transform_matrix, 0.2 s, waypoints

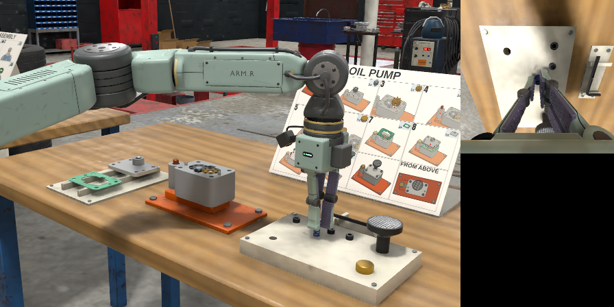R 830 7 60, -1 0 -100, 90 43 -1, 8. Base. Camera 334 -716 420, 40 87 -28, 91 -41 1
matrix: -0.426 0.905 -0.006 0.830 0.905 0.426 -0.005 0.007 -0.002 -0.007 -1.000 0.060; gripper: 0.008
base: 0.000 0.000 0.000

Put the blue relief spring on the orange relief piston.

matrix: -0.426 0.905 -0.005 0.826 0.905 0.426 -0.004 0.016 -0.002 -0.006 -1.000 0.090; gripper: 0.006
